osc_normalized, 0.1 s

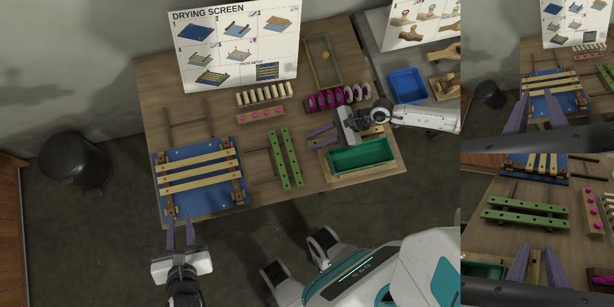R 487 -205 821, 23 61 -76, 94 -35 0, 30. L 474 294 1057, 68 -25 -68, -34 -94 0, 31. Base. Camera 366 203 1921, 21 -13 -97, -54 -84 -1

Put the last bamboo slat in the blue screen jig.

[0.021, -0.019, 0.000, 0.001, -0.002, -0.028, 0.54, 0.000, 0.000, 0.000, 0.000, 0.000, 0.000, 0.52, 0.000, 0.000, 0.000]
